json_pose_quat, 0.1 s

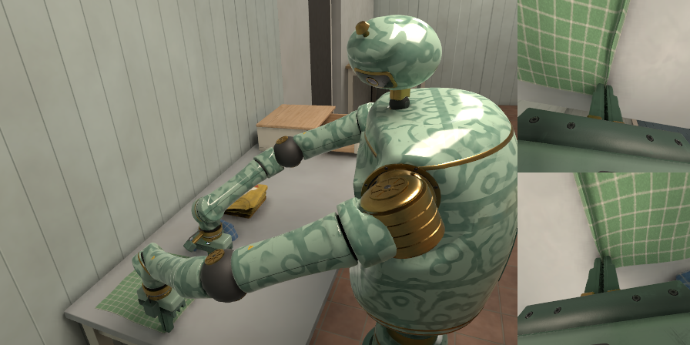R 561 -73 794, 3 1 -100, 99 -17 3, 3. L 599 166 794, 4 -2 -100, -98 19 -4, 2. Base. Camera 95 775 1558, 30 -85 -43, -95 -28 -9
{"right": {"position": [0.561, -0.073, 0.794], "rotation": [0.007, 0.763, 0.646, 0.013], "gripper": 0.003}, "left": {"position": [0.599, 0.166, 0.794], "rotation": [0.009, -0.638, 0.770, -0.017], "gripper": 0.002}, "base": [0.000, 0.000, 0.000]}

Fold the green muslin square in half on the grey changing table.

{"right": {"position": [0.557, -0.074, 0.802], "rotation": [0.002, 0.760, 0.649, 0.014], "gripper": 0.006}, "left": {"position": [0.596, 0.168, 0.804], "rotation": [0.003, -0.638, 0.770, -0.013], "gripper": 0.000}}
